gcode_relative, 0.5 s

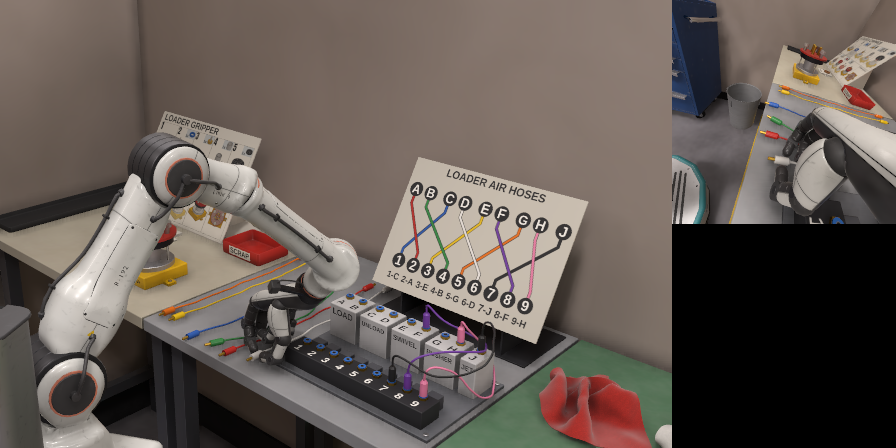R 506 -171 -1, -20 19 -96, 68 73 1, 8, tips 25 46 155, 25 88 157, 9 62 105, -14 57 94, -30 55 84. Base. Camera -938 -658 890, 91 21 -36, 23 -97 2

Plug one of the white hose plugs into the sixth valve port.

G91 G1 X0.0 Y0.0 Z0.0 A0.0 B0.0 C0.0 S0.5
M100 (thumb) -0.3 4.7 -0.4
M100 (index) 0.6 -6.9 0.2
